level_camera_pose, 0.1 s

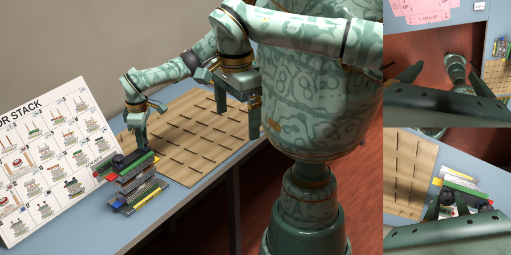R -225 883 1314, -2 100 0, -14 0 -99, 35. L 50 541 860, 0 100 0, -48 0 88, 110. Base. Camera 1068, -4 54 84, 100 8 0
R444721579498600500486500401035 L513635465500600500452500588110 B500500500

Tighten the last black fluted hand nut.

R444721579498600501440500420000
